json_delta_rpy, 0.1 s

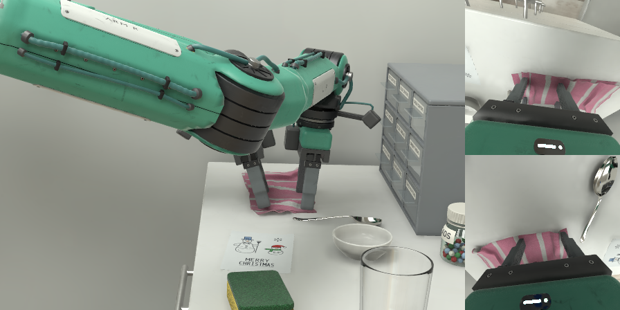R 737 -263 15, -6 5 -100, -70 -72 1, 76. L 680 -217 17, 20 -22 -95, 71 70 -1, 63. Camera -222 -1052 440, 68 68 -28, 71 -70 2

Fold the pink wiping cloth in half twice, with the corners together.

{"right": {"position": {"x": 0.2, "y": 0.2, "z": -0.1}, "grip": 0.81}, "left": {"position": {"x": 0.2, "y": 0.2, "z": 2.9}}}
